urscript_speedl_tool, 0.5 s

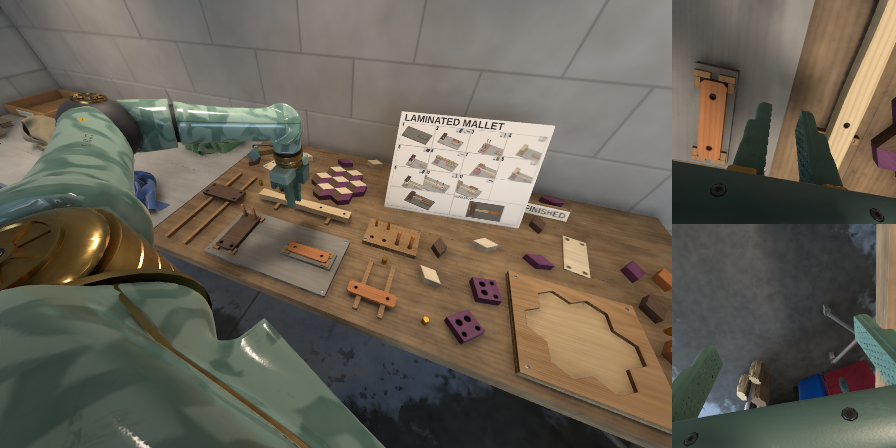R 515 410 -128, 0 100 0, 36 0 93, 110. L -114 429 504, -2 100 1, 37 0 93, 22. Base. Camera 555, 0 72 69, 100 0 0

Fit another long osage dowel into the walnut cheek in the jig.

speedl(in_tool([0.000, 0.000, 0.000, 0.00, 0.00, 0.00]), a=5) # right
rq_move(0) # right
speedl(in_tool([-0.269, 0.045, -0.005, -0.01, -0.01, 0.02]), a=5) # left
rq_move(205) # left
set_base([0.000, 0.000, 0.000])
